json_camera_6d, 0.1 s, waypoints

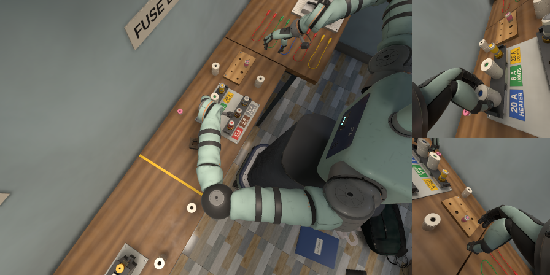R 293 -387 869, -2 30 95, -93 -36 9, 47, tips 12 10 105, 18 69 106, 3 69 106. L 2 -122 864, -2 31 95, 22 93 -30, 28, tips 13 -18 104, 17 -60 106, 2 -58 105. Base. Camera 860, 2 -30 -95
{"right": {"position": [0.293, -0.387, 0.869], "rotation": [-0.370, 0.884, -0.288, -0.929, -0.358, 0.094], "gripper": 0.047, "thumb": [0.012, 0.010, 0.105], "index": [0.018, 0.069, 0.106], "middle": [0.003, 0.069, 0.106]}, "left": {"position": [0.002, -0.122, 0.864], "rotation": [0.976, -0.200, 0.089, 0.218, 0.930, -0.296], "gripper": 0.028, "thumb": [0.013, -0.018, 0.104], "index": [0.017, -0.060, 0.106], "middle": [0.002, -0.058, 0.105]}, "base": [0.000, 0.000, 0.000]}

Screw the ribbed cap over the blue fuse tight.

{"right": {"position": [0.293, -0.387, 0.868], "rotation": [-0.370, 0.884, -0.286, -0.929, -0.358, 0.093], "gripper": 0.047, "thumb": [0.012, 0.010, 0.105], "index": [0.018, 0.069, 0.106], "middle": [0.003, 0.069, 0.106]}, "left": {"position": [0.003, -0.121, 0.864], "rotation": [0.914, 0.391, -0.104, -0.404, 0.867, -0.291], "gripper": 0.014, "thumb": [0.014, -0.042, 0.097], "index": [0.017, -0.042, 0.100], "middle": [0.003, -0.050, 0.103]}, "base": [0.000, 0.000, 0.000]}
